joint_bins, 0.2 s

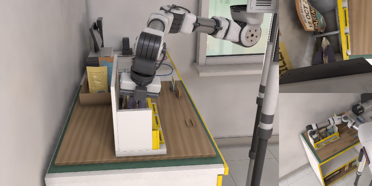R joints -37 105 -100 66 -87 100 166, 526 560 131, 28 -17 -94, -88 -42 -19, 13. Torso joints 627. Base. Camera 231 1289 527, 32 -86 -40, -94 -34 -3

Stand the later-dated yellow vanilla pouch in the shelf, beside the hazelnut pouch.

128 128 128 128 128 128 128 62 128 128 128 128
